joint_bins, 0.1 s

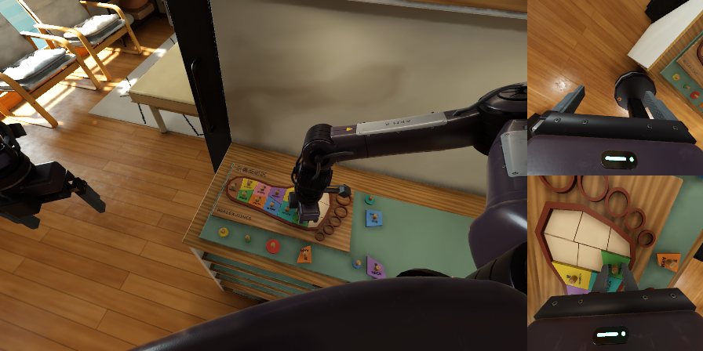R joints 83 52 -112 111 -66 -14 71, 388 -216 41, 0 0 -100, -97 24 0, 23. L joints 136 55 -135 115 -75 20 142, 435 288 255, 0 0 -100, 0 -100 0, 110. Torso joints 796. Base. Camera 125 -21 677, 56 -17 -81, -29 -96 0

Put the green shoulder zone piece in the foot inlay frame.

128 128 128 128 128 128 128 59 128 128 128 128 128 128 128 255 128 128 128 128
